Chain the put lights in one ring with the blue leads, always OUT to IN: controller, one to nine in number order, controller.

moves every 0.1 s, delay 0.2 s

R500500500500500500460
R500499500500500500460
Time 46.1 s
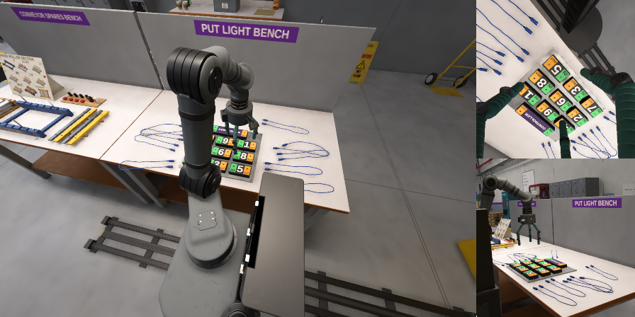C552 R500641386500600500478500402128e477541338 E423553

R500498500500500500460
R500498500500500500460
R500499500500500500460
R500499500500500500460
R500500500500500500460
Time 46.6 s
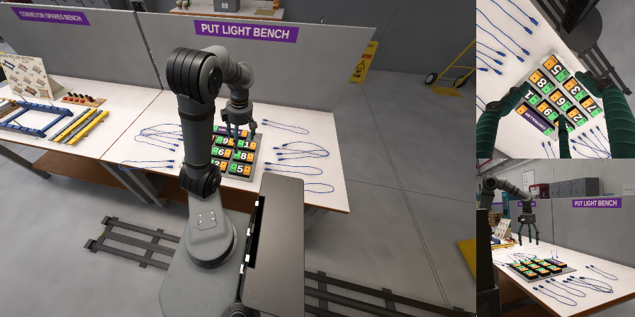C552 R500640386500600500478501402098e477541337 E423553

R500500500500500500460
R500500500500500500460
R500500500500500500460 B501500499
R500500500500500500467 B503500496
B506500491
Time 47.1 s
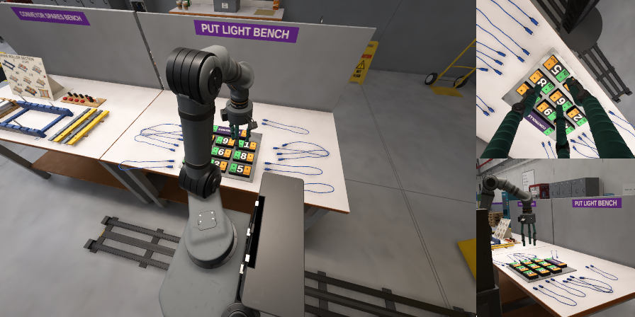C552 R500640386500600501478501402053e477541337 E423553

B510500485
B515500479
B519500474
B523501469
B527502464
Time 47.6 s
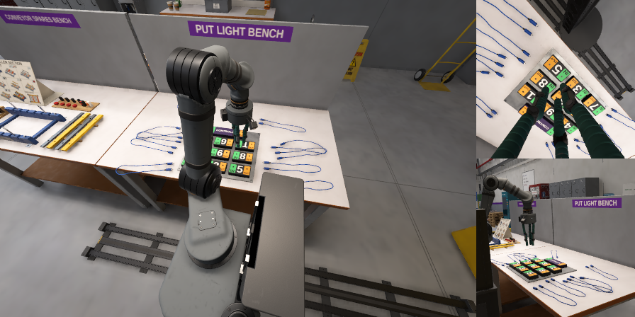C552 R500640386500600501478501402029e477541337 E423553

B532503459
B536504455
B540506450
B544508446
B548511443
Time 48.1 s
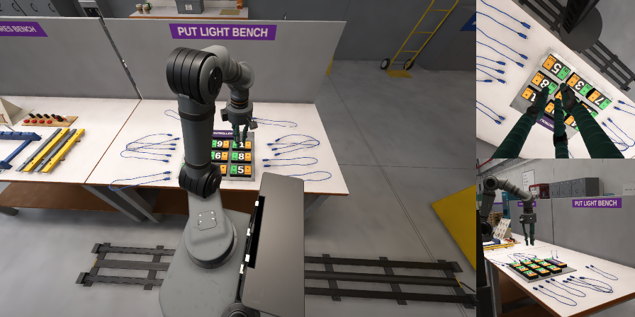C552 R500640386500600500478500402029e477541337 E423553

B552514439
B555517436
B558522433
B560526431
B561530428
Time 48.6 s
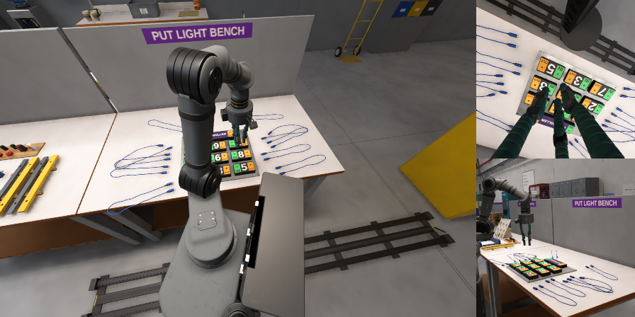C553 R500640386500600500478500402029e477541337 E423553

B561534427
B561538426
B559543425
B557547424
B555550424
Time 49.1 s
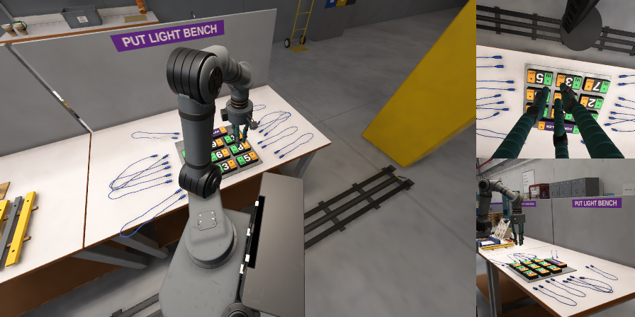C553 R500640386500600500478500402029e477541337 E423553

B551552425
B548554426
B543556427
B538556429
B534555431
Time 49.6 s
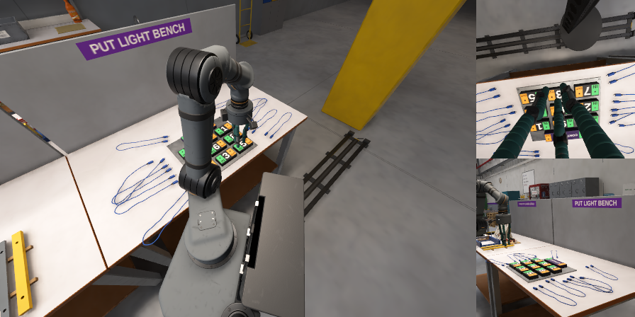C552 R500640386500600500478500402029e477541337 E423553

B529554433
B525552436
B521550439
B516547442
B513543446
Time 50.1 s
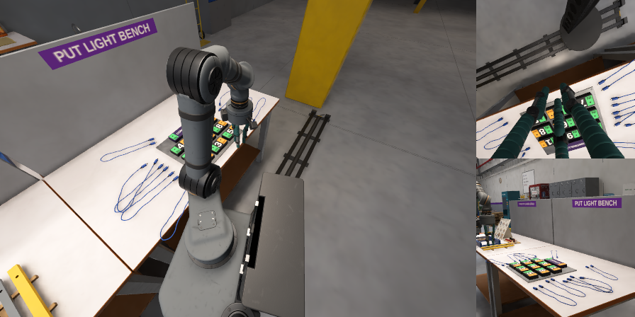C552 R500640386500600501478501402029e477541338 E423553

B511540450
B508536455
B505531459
B504527464
B503523469
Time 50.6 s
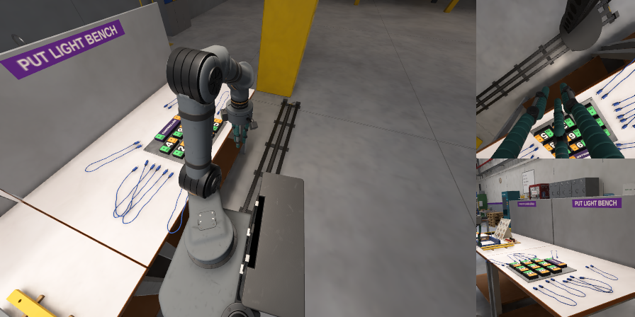C552 R500640387500600501478501402029e477541338 E423553

B501519474
B501515480
B501511485
B500507491
B500503496
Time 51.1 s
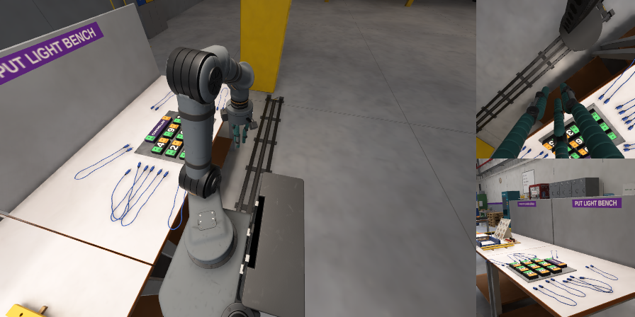C552 R500640386500600501478501402029e477541338 E423553

hold
hold
hold
hold
E501500
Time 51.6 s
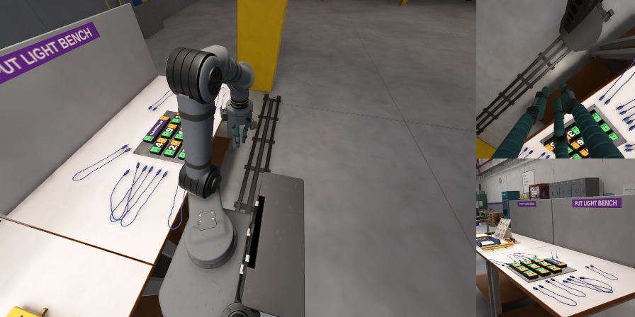C552 R500640386500600501478501402029e477541337 E423553

E514500
E539501
E571503
E603504
E629505
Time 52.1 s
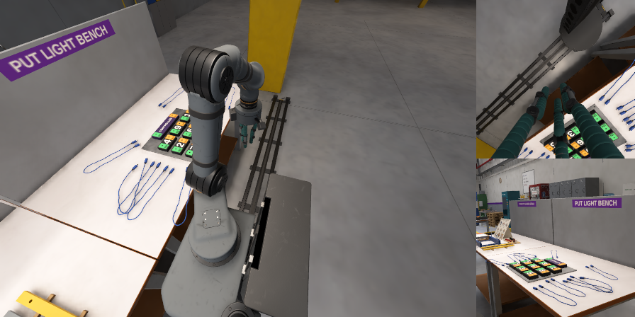C553 R520640385500600500465501406029e491541339 E431553

E645505
E648505
E640505
E621504
E592503
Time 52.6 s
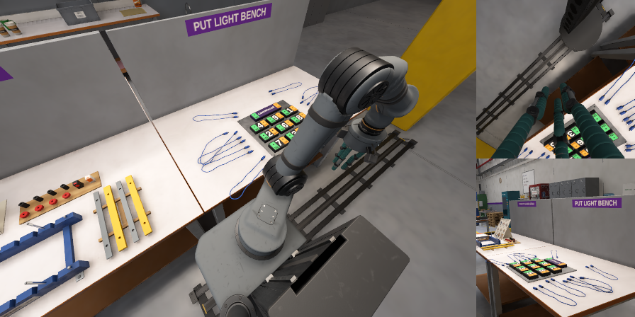C554 R616639331501600500411501454029e563541318 E473554

E556502
hold
hold
hold
hold
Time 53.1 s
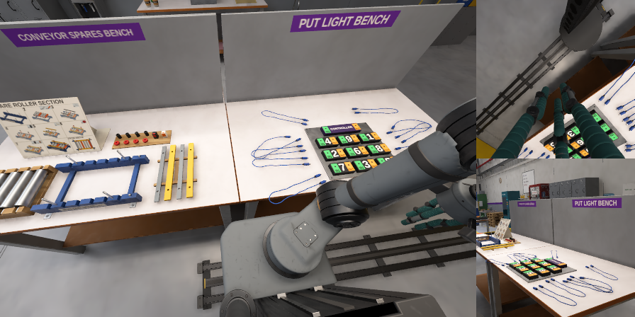C555 R640639290501600500401501485029e586540293 E492555

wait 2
R497505505498499502500
R492510512495497504500
R485519522489494506500
R478526529483492508500
R475528532479489506500
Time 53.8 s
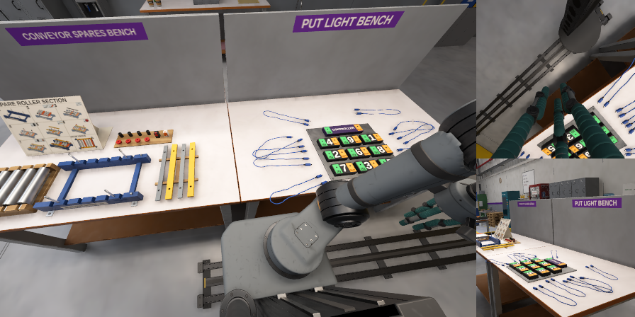C555 R638642292497600495402496482029e588542298 E492555

R475527530477486501500
R477524526477484496500
R480520523478484491500
R484515522481483487500
R487512522485481484500
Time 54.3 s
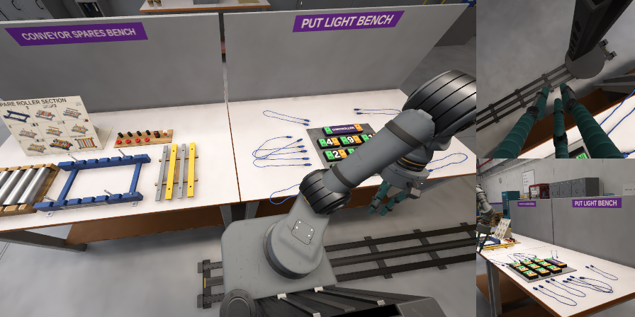C555 R625657308500589455408482465029e588549325 E492555

R489510522490480482500
R490508524494479481500
R490507526497479481500
R489507527500479481500
R488505524503481485500
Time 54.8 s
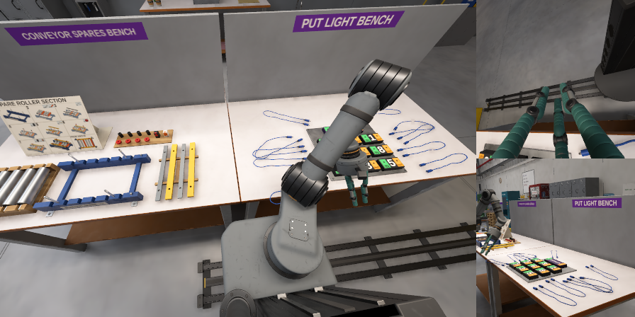C555 R618663320544570445423498436029e571556349 E492555

R489504521504484489500e471513517
R490504518504486491500e473515506
R487504518505485491500e471516498
R483505521507483491500e470517494
R481507522508482492500e473523493
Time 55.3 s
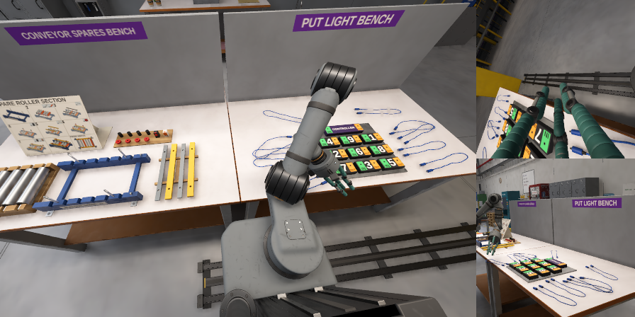C555 R612666332575558467449517415029e554565357 E492555

R478514523509480492500e477531493
R475521524509479493500e478541488
R476522518508483495500
R483518511506489498500
R489516509504491499500
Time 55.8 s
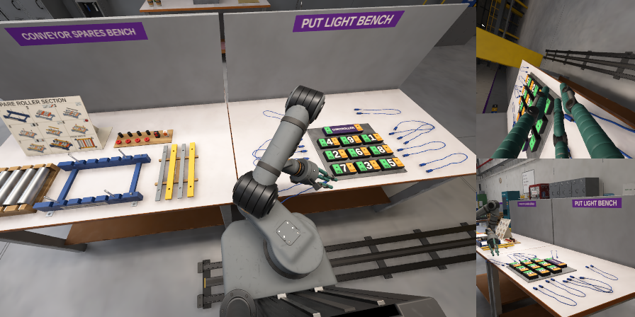C555 R600674344587548505485536408029e542583353 E492555

R489514506504492499500
R487513505504492499500
R489514507503493500500
R492511506502494500500
R495506503
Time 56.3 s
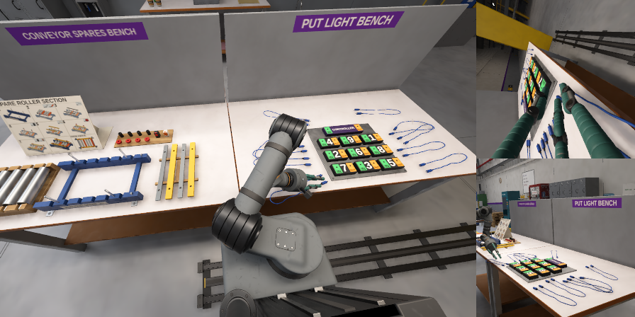C555 R593682348587544523501544410029e531591335 E492555

hold
hold
hold
hold
R508503501500501500500e503503497
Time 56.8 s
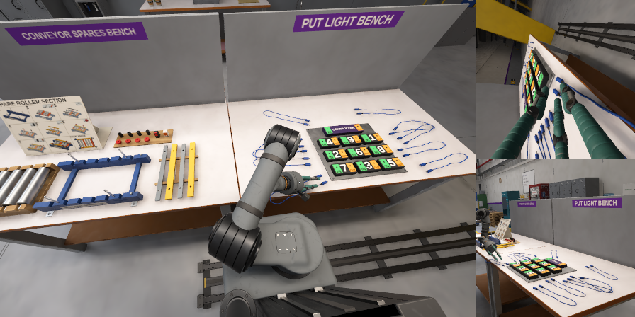C555 R591684349586544527505545411029e529593333 E492555

R517507504500503500500
R528512507500505500500
R535515508500506500500
R531514507500504500500
R521511505500502500500
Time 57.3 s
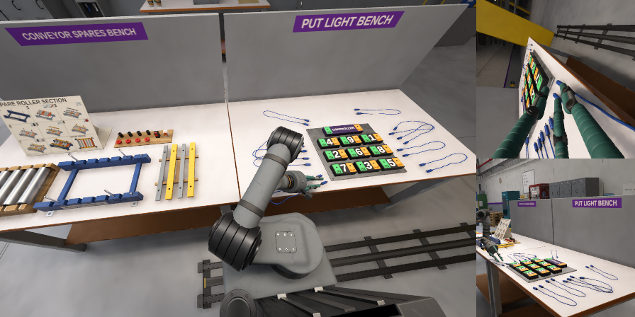C555 R601688351587544522500545411029e536598335 E492555

R511507503
R505504502
hold
hold
hold
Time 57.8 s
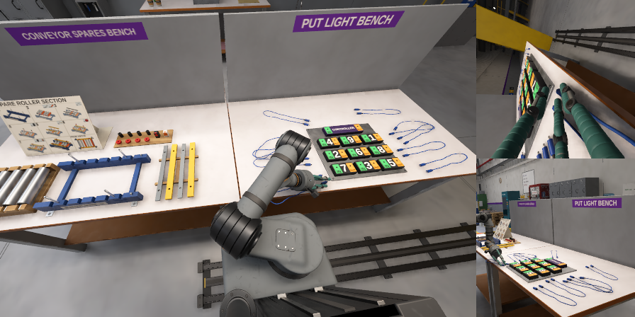C555 R609692353588543519497545411029e540601335 E492555

R500501500
R500502500
hold
R500500500
hold
hold
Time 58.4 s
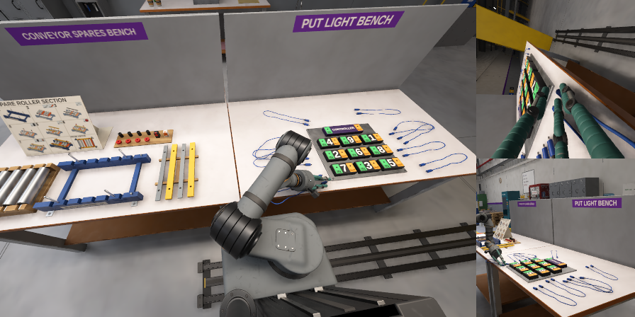C555 R609692353588543519497545411029e540601335 E492555

hold
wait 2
R497500498500501500500
R494500496
R495500497
R498501499500500501478
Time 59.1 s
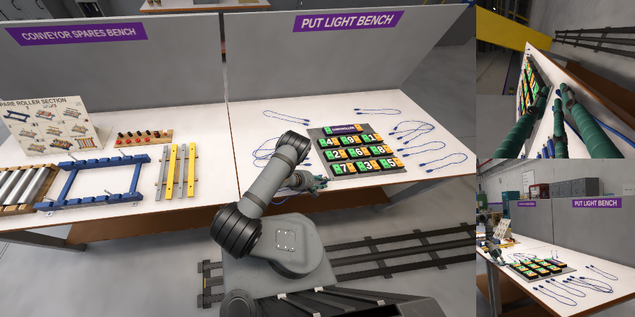C555 R608692352588543518496545411029e539601335 E492555

R500502500
R500503501
hold
hold
hold
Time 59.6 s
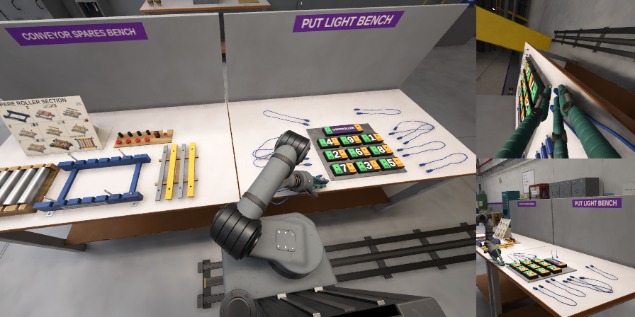C555 R607693352588544518496545411017e540602335 E492555

R500497500
R501493501501501501500
R503484502502503505500
R505477503502505511500
R508473505504508519500
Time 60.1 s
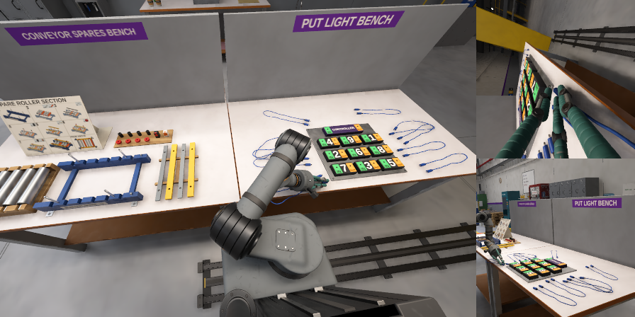C555 R608690352587546517493546411016e540596335 E492555

R511471507505510524500
R511471508506511527500
R511474507506512527500
R510482507505509522500
R509490508504506516500
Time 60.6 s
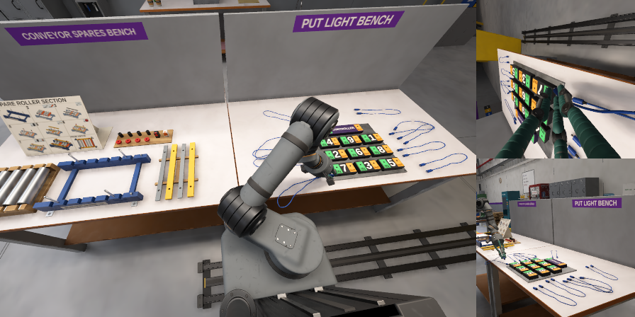C555 R613675355563577509458543420016e546565332 E492555

R507494507504505513500
R506494506504505513500e528484505
R507495506503504512500e531484505
R507498505502503510500e531486504
R506500503502503508500
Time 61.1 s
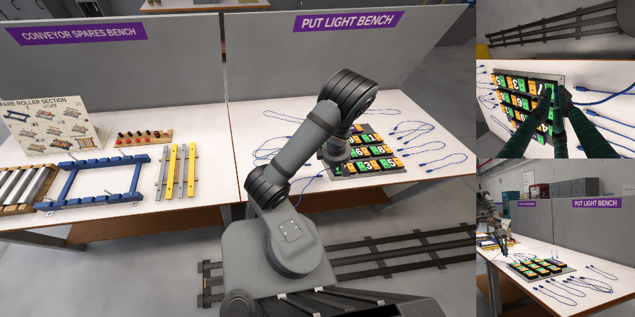C555 R616670359542590509440535428016e560553335 E492555

R505500503502503507500
R505500503502503507500
R506501503502503507500
R505501502502503508500
R505500501502503507500
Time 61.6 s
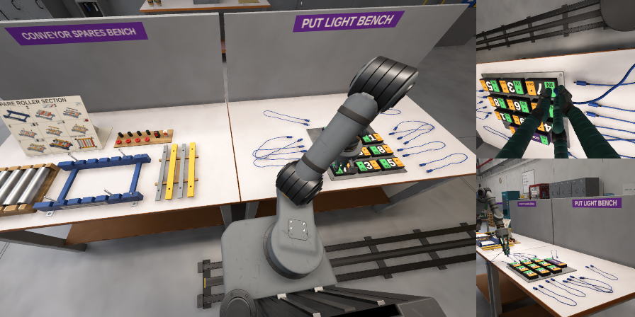C555 R619670361531595509432529433016e574549335 E492555

R504501501502502508500
R505501503502503510500
R507502505503505513500
R507502507504506516500
R508501509505506517500
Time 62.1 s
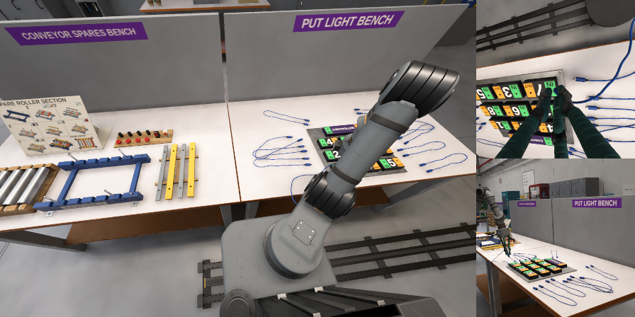C555 R623670363516598511423519439016e589549329 E492555

R511500511506508520500
R514500513507511524500
R515501513507511525500
R514502511507509523500
R510501508505507516500
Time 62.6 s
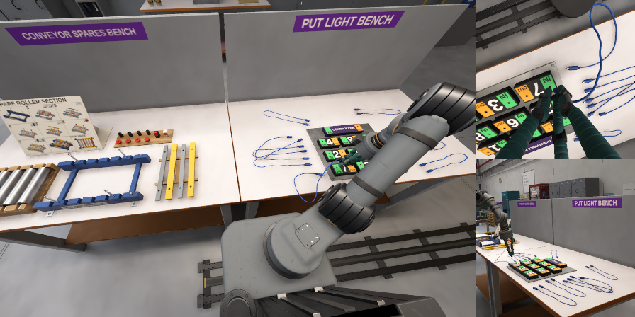C555 R629670368480596520412492453016e609561325 E492555

R506501504503505510500
R502501502
hold
R500500500
hold
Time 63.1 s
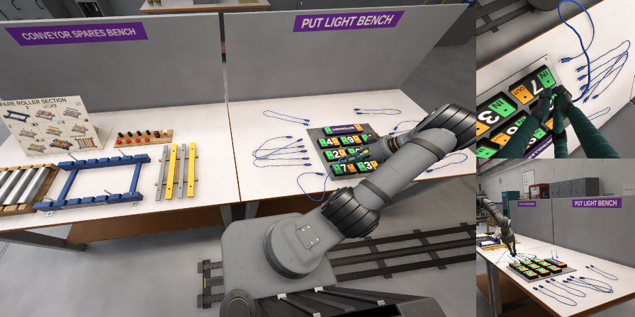C555 R632671371466590527411479459016e618569324 E492555

hold
R500500500500500501500
hold
hold
R501506500498500502500
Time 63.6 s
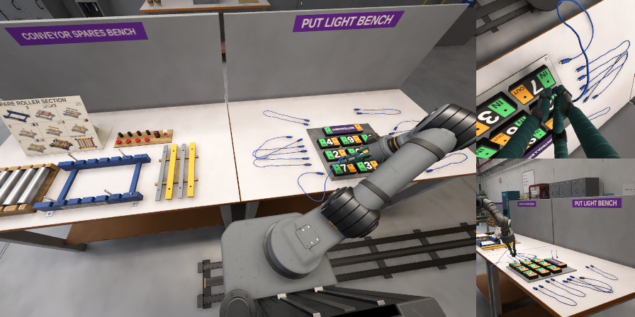C555 R632671371465590527412478459016e619569324 E492555

R501512500496500504500
R502517501496500504500
R502518501497500503500
R500514500498500502500
R500508500
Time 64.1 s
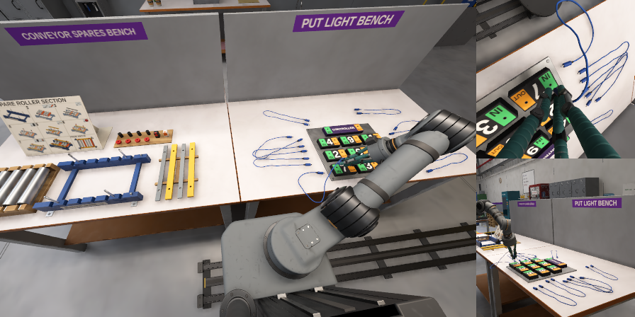C555 R633677371460589522413471460016e622577327 E492555

R500503500
hold
hold
hold
hold
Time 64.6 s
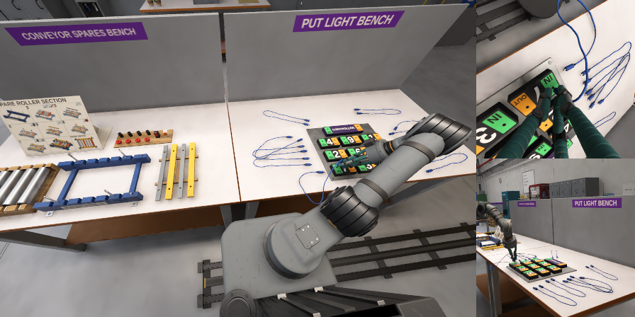C555 R633679371460589521413470460016e623579328 E492555

hold
hold
R500501500
R500503500
R500506500
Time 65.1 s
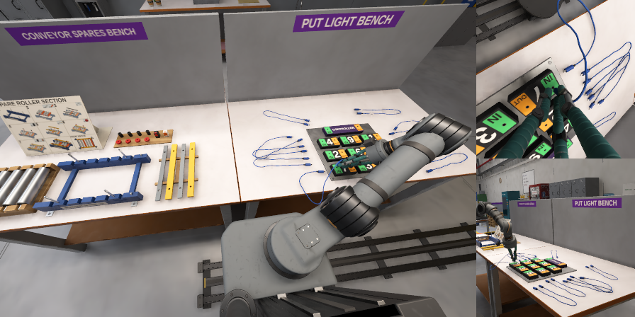C555 R633680371460589521413470460016e623579328 E492555

R500506500
R500504500
hold
hold
hold
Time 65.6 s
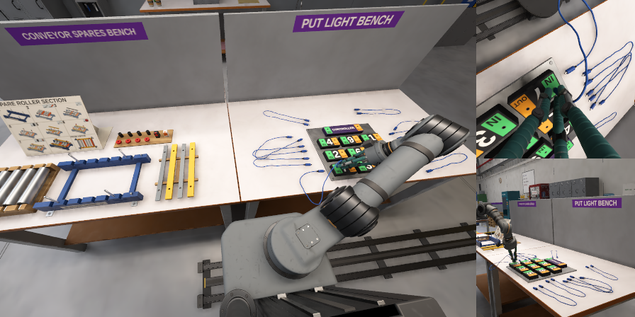C555 R633681371459589522413470460016e624580329 E492555

R500504500
R500505499
R500508499
R500510499
R500511499499500500500
